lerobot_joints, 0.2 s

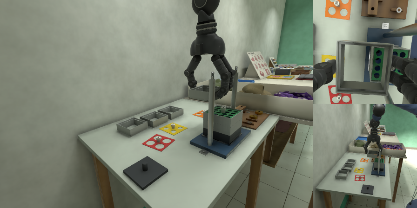R joints 121 39 -125 116 -73 15 8, 677 -260 166, -5 -11 -99, -89 45 -1, 85, tips 0 -57 177, 15 51 178, -15 51 178. Torso joints 658. Camera 657 305 286, 34 -90 -29, -94 -33 -6
{"j1.pos": 120.5, "j2.pos": 38.5, "j3.pos": -125.2, "j4.pos": 116.0, "j5.pos": -73.3, "j6.pos": 15.0, "j7.pos": 8.3, "grip.pos": 56, "thumb_x.pos": 0.0, "thumb_y.pos": -56.8, "thumb_z.pos": 176.9, "index_x.pos": 15.2, "index_y.pos": 51.2, "index_z.pos": 178.4, "middle_x.pos": -15.2, "middle_y.pos": 50.8, "middle_z.pos": 178.3, "t1.pos": 658.1}

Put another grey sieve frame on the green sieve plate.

{"j1.pos": 120.1, "j2.pos": 37.7, "j3.pos": -123.8, "j4.pos": 120.2, "j5.pos": -72.3, "j6.pos": 14.6, "j7.pos": 14.0, "grip.pos": 46, "thumb_x.pos": 0.0, "thumb_y.pos": -47.6, "thumb_z.pos": 176.9, "index_x.pos": 15.2, "index_y.pos": 44.6, "index_z.pos": 178.1, "middle_x.pos": -15.2, "middle_y.pos": 42.5, "middle_z.pos": 178.0, "t1.pos": 658.3}
